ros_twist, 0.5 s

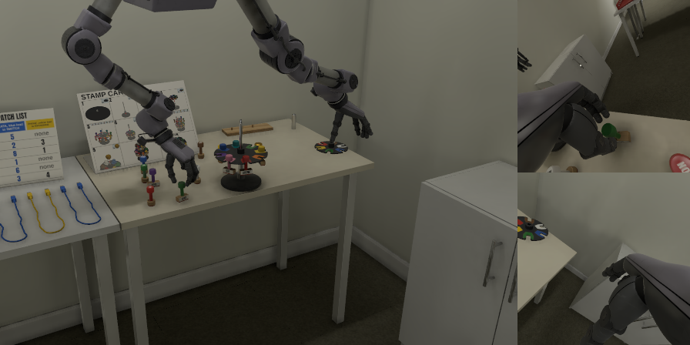R 604 16 991, 0 0 -100, 100 0 0, 96, tips 15 -12 123, 26 105 124, 5 106 125, -16 106 122, -40 102 103. L 76 191 872, 0 0 -100, -67 74 0, 34, tips 15 -22 125, 23 -71 126, 5 -71 125, -11 -40 66, -27 -38 59. Base. Camera -496 -1306 1608, 46 79 -41, 87 -50 1

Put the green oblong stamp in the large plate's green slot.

right_twist: {linear: {x: 0.000, y: 0.000, z: 0.000}, angular: {x: 0.00, y: 0.00, z: 0.00}}
right_gripper: {position: 0.096}
right_thumb: {thumb_x: 0.000, thumb_y: 0.000, thumb_z: 0.000}
right_index: {index_x: 0.000, index_y: 0.000, index_z: 0.000}
right_middle: {middle_x: 0.000, middle_y: 0.000, middle_z: 0.000}
right_ring: {ring_x: 0.000, ring_y: 0.000, ring_z: 0.000}
right_little: {little_x: 0.000, little_y: 0.000, little_z: 0.000}
left_twist: {linear: {x: 0.000, y: -0.001, z: -0.014}, angular: {x: 0.00, y: 0.00, z: 0.00}}
left_gripper: {position: 0.028}
left_thumb: {thumb_x: 0.000, thumb_y: -0.009, thumb_z: 0.000}
left_index: {index_x: -0.002, index_y: 0.009, index_z: 0.000}
left_middle: {middle_x: 0.000, middle_y: 0.007, middle_z: 0.000}
left_ring: {ring_x: 0.000, ring_y: 0.000, ring_z: 0.000}
left_little: {little_x: 0.000, little_y: 0.000, little_z: 0.000}
cmd_vel: {linear: {x: 0.000, y: 0.000}, angular: {z: 0.000}}
